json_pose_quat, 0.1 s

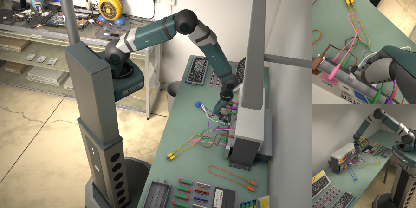R 407 -424 161, 28 -53 -80, -37 71 -60, 0, tips 46 47 118, 20 47 122, 5 40 64. Base. Camera -527 -981 1255, 46 56 -69, 77 -63 0
{"arm": {"position": [0.407, -0.424, 0.161], "rotation": [0.075, -0.226, 0.921, -0.307], "gripper": 0.000, "thumb": [0.046, 0.047, 0.118], "index": [0.020, 0.047, 0.122], "middle": [0.005, 0.040, 0.064]}, "base": [0.000, 0.000, 0.000]}

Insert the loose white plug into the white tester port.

{"arm": {"position": [0.412, -0.431, 0.162], "thumb": [0.035, 0.050, 0.120], "index": [0.020, 0.045, 0.121], "middle": [0.006, 0.041, 0.064]}}
